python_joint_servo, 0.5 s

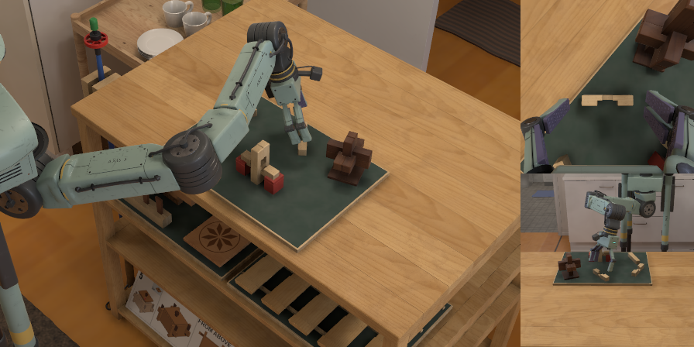R joints 51 106 -85 83 86 -91 -106, 849 -128 70, 26 -23 -94, -66 -75 0, 112. Torso joints 590. Base. Camera -163 -1250 1380, 44 56 -70, 79 -61 1
arm.servo_j([0.886, 1.848, -1.483, 1.456, 1.498, -1.592, -1.849])
arm.gripper.move(0.112)
torso.move(0.590)
base.move(0.000, 0.000, 0.000)

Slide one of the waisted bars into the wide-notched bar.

arm.servo_j([0.897, 1.802, -1.525, 1.501, 1.459, -1.543, -1.822])
